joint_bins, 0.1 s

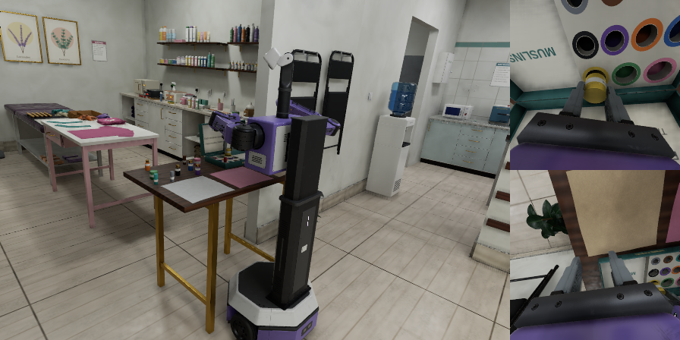R joints 139 98 64 134 -22 -143 96, 330 -359 182, 0 0 -100, 0 100 0, 50. L joints 97 -13 75 50 -61 -84 68, 581 -143 69, 25 -8 -97, 34 94 1, 39. Torso joints 691. Base. Camera -879 1212 579, 63 -71 -31, -73 -68 7

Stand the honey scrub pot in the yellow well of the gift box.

128 128 128 128 128 128 128 136 128 128 128 129 128 128 129 92 128 128 128 128
